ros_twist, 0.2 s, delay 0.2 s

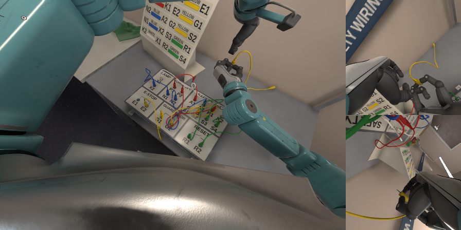R 522 -164 1050, 86 -51 -1, 51 86 0, 1, tips 17 34 106, 19 57 107, 7 44 63. L 520 -145 1102, 3 6 -100, -87 49 0, 11, tips 18 -29 106, 17 -66 107, 6 -43 74. Base. Camera 126 9 1353, 44 6 -90, 14 -99 0

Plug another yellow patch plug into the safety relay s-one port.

right_twist: {linear: {x: -0.001, y: 0.002, z: 0.000}, angular: {x: 0.00, y: 0.00, z: 0.00}}
right_gripper: {position: 0.000}
right_thumb: {thumb_x: 0.000, thumb_y: 0.000, thumb_z: 0.000}
right_index: {index_x: 0.000, index_y: 0.000, index_z: 0.000}
right_middle: {middle_x: 0.000, middle_y: 0.000, middle_z: 0.000}
left_twist: {linear: {x: 0.000, y: 0.000, z: 0.000}, angular: {x: 0.00, y: 0.00, z: 0.00}}
left_gripper: {position: 0.011}
left_thumb: {thumb_x: 0.000, thumb_y: 0.000, thumb_z: 0.000}
left_index: {index_x: 0.000, index_y: 0.000, index_z: 0.000}
left_middle: {middle_x: 0.000, middle_y: 0.000, middle_z: 0.000}
cmd_vel: {linear: {x: 0.000, y: 0.000}, angular: {z: 0.00}}
